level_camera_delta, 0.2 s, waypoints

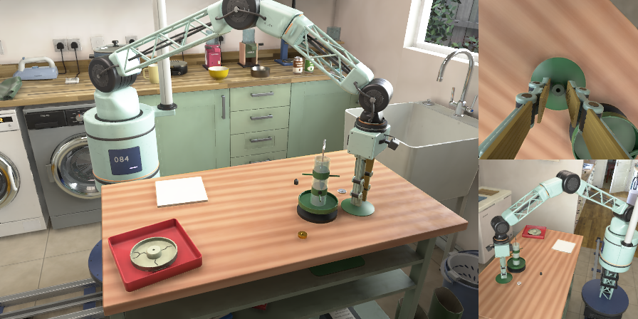R 395 652 1068, 0 100 0, -64 0 -77, 31. Camera 703, 0 44 90, 100 0 0

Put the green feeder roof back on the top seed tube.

R500500500500501500484
